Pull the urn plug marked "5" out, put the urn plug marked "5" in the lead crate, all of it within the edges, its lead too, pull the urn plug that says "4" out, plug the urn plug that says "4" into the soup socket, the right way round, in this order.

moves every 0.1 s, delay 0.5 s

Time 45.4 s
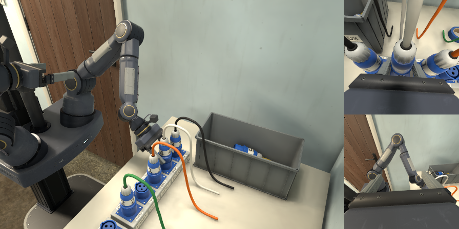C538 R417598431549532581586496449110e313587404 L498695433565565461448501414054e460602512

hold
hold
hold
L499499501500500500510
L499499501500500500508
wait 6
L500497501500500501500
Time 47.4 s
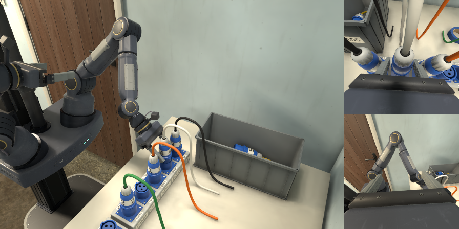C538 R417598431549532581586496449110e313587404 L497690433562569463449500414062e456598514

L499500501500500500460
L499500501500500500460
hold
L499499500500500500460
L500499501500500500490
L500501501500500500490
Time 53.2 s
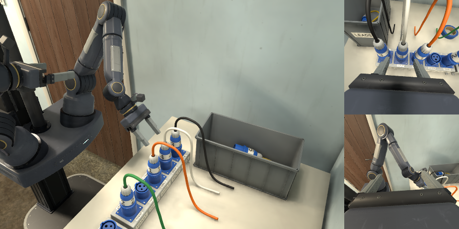C538 R417598431549532581586496450110e313587404 L481674443560572464449500414066e438585526

hold
hold
hold
hold
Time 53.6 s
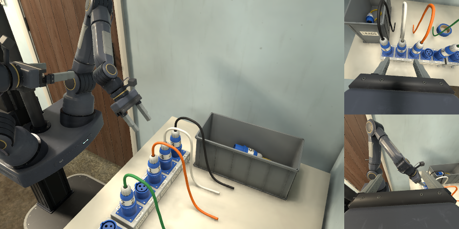C538 R417598431549532581586496449110e313587404 L474664447556575466449500414066e428581533

hold
hold
hold
hold
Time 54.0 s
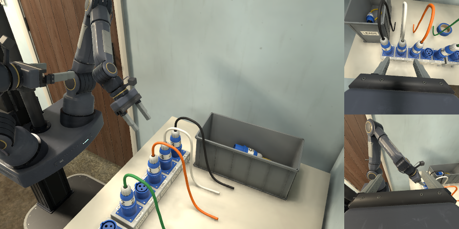C538 R417598431549533581586496449110e313587404 L474665447556575466449500414066e428581533

hold
hold
hold
hold
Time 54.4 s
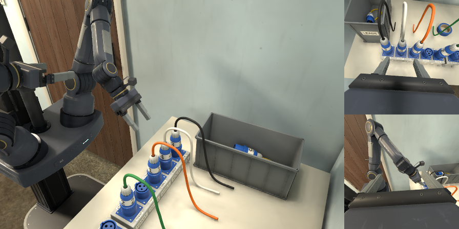C538 R417598431549533581586496449110e313587404 L474665447556575466449500414066e428581533

hold
hold
hold
hold
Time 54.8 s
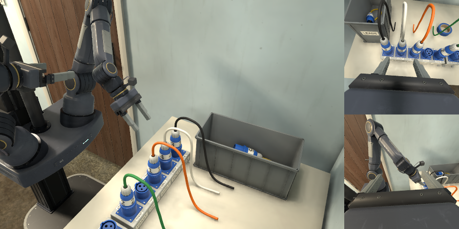C538 R417598431549533581586496449110e313587404 L474665447556575466449500414066e428581533

done
